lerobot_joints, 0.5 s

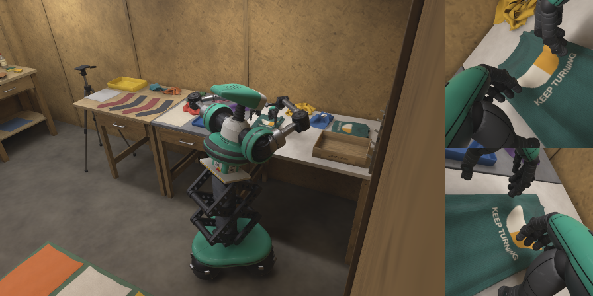R joints 117 4 -97 75 105 -49 -3, 526 195 94, -1 1 -100, 30 95 1, 69, tips 15 4 124, 21 89 125, 4 89 125, -12 89 122, -27 88 109. L joints 78 94 -56 134 66 -70 54, 470 324 91, 1 1 -100, -99 -16 -1, 69, tips 15 -5 125, 21 -89 125, 4 -89 126, -13 -89 122, -27 -91 109. Torso joints 142. Base. Camera -853 -1352 1164, 44 72 -53, 83 -55 -5
{"right_j1.pos": 116.7, "right_j2.pos": 3.6, "right_j3.pos": -97.4, "right_j4.pos": 75.1, "right_j5.pos": 105.0, "right_j6.pos": -49.3, "right_j7.pos": -2.8, "right_grip.pos": 72, "right_thumb_x.pos": 15.1, "right_thumb_y.pos": 4.5, "right_thumb_z.pos": 124.1, "right_index_x.pos": 20.9, "right_index_y.pos": 88.8, "right_index_z.pos": 125.3, "right_middle_x.pos": 4.0, "right_middle_y.pos": 88.7, "right_middle_z.pos": 125.2, "right_ring_x.pos": -12.5, "right_ring_y.pos": 88.9, "right_ring_z.pos": 121.7, "right_little_x.pos": -27.2, "right_little_y.pos": 88.4, "right_little_z.pos": 109.4, "left_j1.pos": 78.1, "left_j2.pos": 94.0, "left_j3.pos": -55.8, "left_j4.pos": 134.4, "left_j5.pos": 66.2, "left_j6.pos": -70.2, "left_j7.pos": 54.4, "left_grip.pos": 72, "left_thumb_x.pos": 15.0, "left_thumb_y.pos": -4.8, "left_thumb_z.pos": 124.6, "left_index_x.pos": 21.1, "left_index_y.pos": -88.8, "left_index_z.pos": 125.4, "left_middle_x.pos": 3.9, "left_middle_y.pos": -88.6, "left_middle_z.pos": 125.6, "left_ring_x.pos": -12.6, "left_ring_y.pos": -89.1, "left_ring_z.pos": 121.7, "left_little_x.pos": -27.2, "left_little_y.pos": -90.6, "left_little_z.pos": 108.7, "t1.pos": 142.2, "forward.pos": 0.0, "left.pos": 0.0, "turn_left.pos": 0.0}

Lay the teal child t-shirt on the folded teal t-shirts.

{"right_j1.pos": 116.9, "right_j2.pos": 2.4, "right_j3.pos": -98.0, "right_j4.pos": 73.5, "right_j5.pos": 104.0, "right_j6.pos": -48.6, "right_j7.pos": -0.1, "right_grip.pos": 72, "right_thumb_x.pos": 15.0, "right_thumb_y.pos": 3.9, "right_thumb_z.pos": 124.0, "right_index_x.pos": 20.9, "right_index_y.pos": 88.8, "right_index_z.pos": 125.3, "right_middle_x.pos": 3.9, "right_middle_y.pos": 89.5, "right_middle_z.pos": 125.1, "right_ring_x.pos": -12.4, "right_ring_y.pos": 89.1, "right_ring_z.pos": 121.4, "right_little_x.pos": -27.7, "right_little_y.pos": 90.8, "right_little_z.pos": 108.6, "left_j1.pos": 78.1, "left_j2.pos": 95.8, "left_j3.pos": -55.8, "left_j4.pos": 135.8, "left_j5.pos": 66.6, "left_j6.pos": -70.7, "left_j7.pos": 56.7, "left_grip.pos": 72, "left_thumb_x.pos": 14.9, "left_thumb_y.pos": -4.6, "left_thumb_z.pos": 124.2, "left_index_x.pos": 20.9, "left_index_y.pos": -88.7, "left_index_z.pos": 125.5, "left_middle_x.pos": 3.9, "left_middle_y.pos": -88.8, "left_middle_z.pos": 125.6, "left_ring_x.pos": -12.5, "left_ring_y.pos": -89.3, "left_ring_z.pos": 121.7, "left_little_x.pos": -27.6, "left_little_y.pos": -90.3, "left_little_z.pos": 108.8, "t1.pos": 142.1, "forward.pos": 0.0, "left.pos": 0.0, "turn_left.pos": 0.0}
